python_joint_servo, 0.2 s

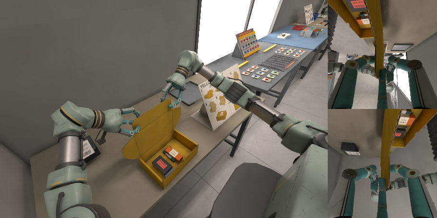R joints 88 26 -49 59 -108 118 27, 602 -93 283, -6 78 -63, -89 24 38, 33, tips 0 -25 147, 21 12 147, -21 12 146. L joints 100 29 -79 58 -76 101 27, 604 84 284, -7 -78 -63, 90 23 -38, 32, tips 0 24 147, 21 -12 147, -21 -12 146. Torso joints 266. Base. Camera 199 289 703, 57 -52 -64, -71 -70 -6
right.servo_j([1.531, 0.449, -0.853, 1.032, -1.885, 2.055, 0.466])
right.gripper.move(0.033)
right.move_thumb(0.000, -0.025, 0.147)
right.move_index(0.021, 0.012, 0.147)
right.move_middle(-0.021, 0.012, 0.146)
left.servo_j([1.740, 0.512, -1.383, 1.007, -1.334, 1.755, 0.466])
left.gripper.move(0.032)
left.move_thumb(0.000, 0.024, 0.147)
left.move_index(0.021, -0.012, 0.147)
left.move_middle(-0.021, -0.012, 0.146)
torso.move(0.266)
base.move(0.000, 0.000, 0.000)

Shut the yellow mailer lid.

right.servo_j([1.523, 0.453, -0.863, 1.026, -1.851, 2.042, 0.233])
right.move_index(0.021, 0.013, 0.147)
right.move_middle(-0.022, 0.012, 0.147)
left.servo_j([1.717, 0.514, -1.359, 1.010, -1.331, 1.757, 0.234])
left.gripper.move(0.033)
left.move_thumb(0.000, 0.025, 0.147)
left.move_middle(-0.021, -0.013, 0.147)
